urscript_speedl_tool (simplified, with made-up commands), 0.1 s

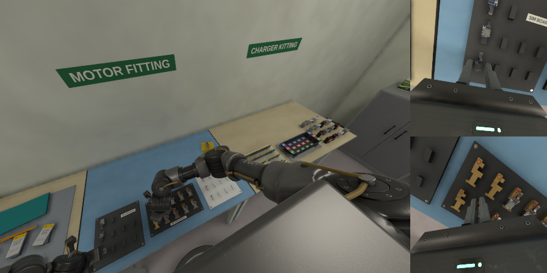R -220 764 215, -23 97 7, 29 0 96, 6. L -454 769 56, -14 95 28, 90 0 44, 28. Base. Camera 796, 0 71 71, 100 0 0

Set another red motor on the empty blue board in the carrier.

right: speedl(in_tool([0.000, 0.001, 0.008, 0.00, 0.00, 0.00]), a=5)
right: rq_move(207)
left: speedl(in_tool([-0.008, -0.004, 0.009, 0.00, 0.00, 0.00]), a=5)
left: rq_move(190)
set_base([0.000, 0.000, 0.00])
